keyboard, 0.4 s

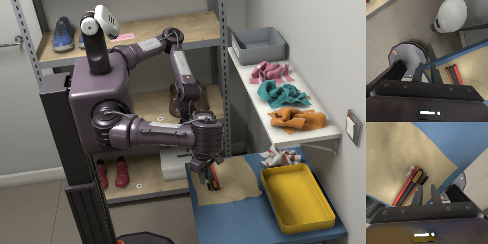R -19 1158 1263, 0 100 0, -65 0 -76, 20. L -71 1153 1452, 0 100 0, 92 1 -39, 20. Base. Camera 1207, -5 57 82, 100 9 0

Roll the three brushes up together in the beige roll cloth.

R> a12 f2 s24 q15 L> a2 f5 s15 q10
